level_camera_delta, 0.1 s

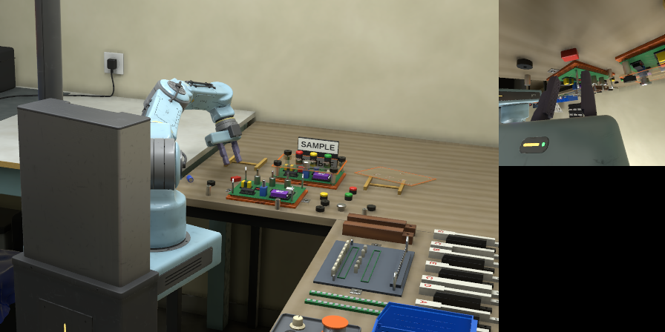R -11 713 2373, 33 85 -41, 79 -1 62, 34. Base. Camera 775, 1 30 96, 100 -4 0

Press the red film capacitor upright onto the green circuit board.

R499516501500500500500
